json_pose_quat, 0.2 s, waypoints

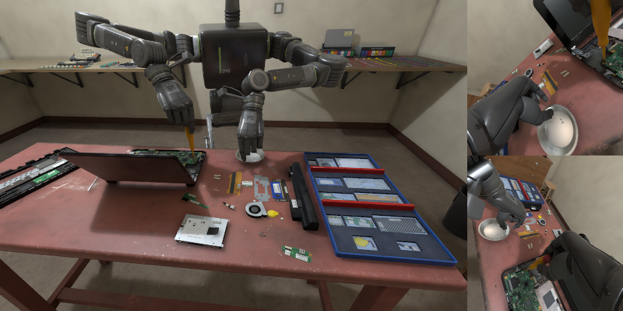R 524 -211 139, -3 10 -99, 89 45 2, 7, tips 16 31 125, 15 61 126, 7 45 63, -10 43 56, -22 41 51. L 550 -47 43, 0 0 -100, -94 34 0, 9, tips 15 -30 125, 15 -64 126, 6 -43 75, -10 -40 66, -21 -39 60. Base. Camera 1098 -165 399, -83 12 -54, 16 99 -2
{"right": {"position": [0.524, -0.211, 0.139], "rotation": [0.042, -0.523, -0.851, -0.036], "gripper": 0.007, "thumb": [0.016, 0.031, 0.125], "index": [0.015, 0.061, 0.126], "middle": [0.007, 0.045, 0.063], "ring": [-0.010, 0.043, 0.056], "little": [-0.022, 0.041, 0.051]}, "left": {"position": [0.550, -0.047, 0.043], "rotation": [0.001, -0.574, 0.819, 0.001], "gripper": 0.009, "thumb": [0.015, -0.030, 0.125], "index": [0.015, -0.064, 0.126], "middle": [0.006, -0.043, 0.075], "ring": [-0.010, -0.040, 0.066], "little": [-0.021, -0.039, 0.060]}, "base": [0.000, 0.000, 0.000]}

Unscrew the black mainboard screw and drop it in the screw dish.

{"right": {"position": [0.525, -0.210, 0.137], "rotation": [0.047, -0.377, -0.924, -0.030], "gripper": 0.000, "thumb": [0.015, 0.041, 0.122], "index": [0.017, 0.051, 0.123]}, "left": {"thumb": [0.015, -0.029, 0.124], "middle": [0.006, -0.044, 0.074], "ring": [-0.010, -0.039, 0.066], "little": [-0.021, -0.039, 0.059]}}
